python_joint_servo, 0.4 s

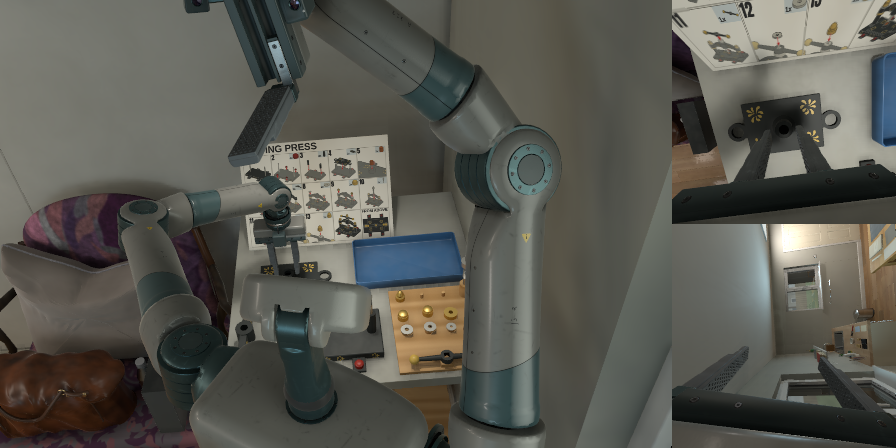R joints 143 -8 -47 64 51 86 53, -1 -6 1904, -93 -35 9, 0 -25 -97, 128. L joints 84 59 -101 84 -92 74 -123, 624 484 908, -1 0 -100, 53 -85 0, 44. Torso joints 784. Base. Camera -316 -307 2119, 63 41 -66, 49 -87 -7
right.servo_j([2.503, -0.148, -0.820, 1.111, 0.885, 1.504, 0.925])
right.gripper.move(0.128)
left.servo_j([1.458, 1.033, -1.754, 1.464, -1.598, 1.287, -2.140])
left.gripper.move(0.044)
torso.move(0.784)
base.move(0.000, 0.000, 0.000)

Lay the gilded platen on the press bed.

left.servo_j([1.450, 1.027, -1.753, 1.445, -1.599, 1.277, -2.152])
base.move(0.000, 0.000, -0.001)
